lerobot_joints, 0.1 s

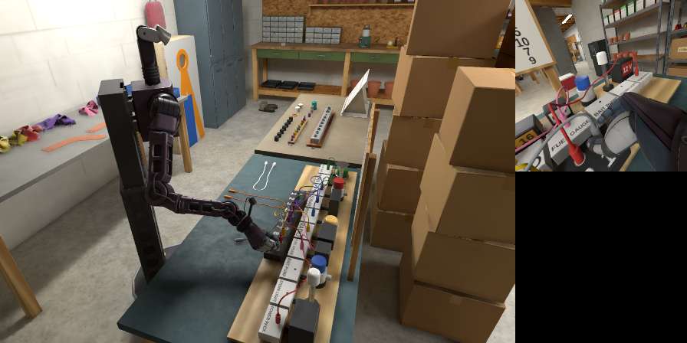R joints -23 31 34 90 0 -35 112, 339 -596 71, 79 -12 -60, -17 -98 -3, 16, tips 13 19 104, 13 59 105, 6 37 62, -8 34 55, -18 33 50. Torso joints 743. Base. Camera 2 -1352 838, 30 81 -50, 94 -35 -2
{"j1.pos": -23.1, "j2.pos": 31.2, "j3.pos": 34.3, "j4.pos": 90.2, "j5.pos": 0.0, "j6.pos": -35.0, "j7.pos": 111.6, "grip.pos": 20, "thumb_x.pos": 12.5, "thumb_y.pos": 19.3, "thumb_z.pos": 104.2, "index_x.pos": 12.8, "index_y.pos": 59.3, "index_z.pos": 105.4, "middle_x.pos": 5.7, "middle_y.pos": 36.8, "middle_z.pos": 62.1, "ring_x.pos": -8.1, "ring_y.pos": 33.7, "ring_z.pos": 55.4, "little_x.pos": -17.6, "little_y.pos": 33.0, "little_z.pos": 49.8, "t1.pos": 742.9, "forward.pos": 0.0, "left.pos": 0.0, "turn_left.pos": 0.0}

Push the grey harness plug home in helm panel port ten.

{"j1.pos": -22.6, "j2.pos": 30.9, "j3.pos": 34.2, "j4.pos": 90.1, "j5.pos": -0.6, "j6.pos": -35.1, "j7.pos": 111.5, "grip.pos": 20, "thumb_x.pos": 13.2, "thumb_y.pos": 19.5, "thumb_z.pos": 104.2, "index_x.pos": 12.8, "index_y.pos": 59.6, "index_z.pos": 105.5, "middle_x.pos": 5.7, "middle_y.pos": 36.9, "middle_z.pos": 62.3, "ring_x.pos": -8.1, "ring_y.pos": 33.8, "ring_z.pos": 55.4, "little_x.pos": -17.4, "little_y.pos": 33.0, "little_z.pos": 49.9, "t1.pos": 742.9, "forward.pos": -0.1, "left.pos": -0.2, "turn_left.pos": 0.0}
